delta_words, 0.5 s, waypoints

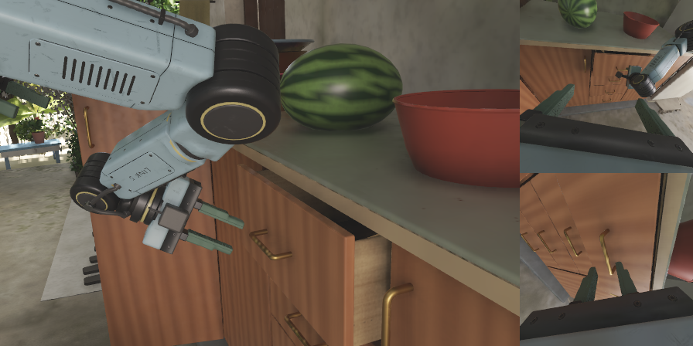R -59 271 638, 87 48 11, 46 -87 18, 34. L -403 65 754, 88 48 5, 5 1 -100, 110. Camera 367, -1 26 97, 100 4 0

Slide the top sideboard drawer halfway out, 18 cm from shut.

R right 49 down 23 away 11 tipaway 0 L right 0
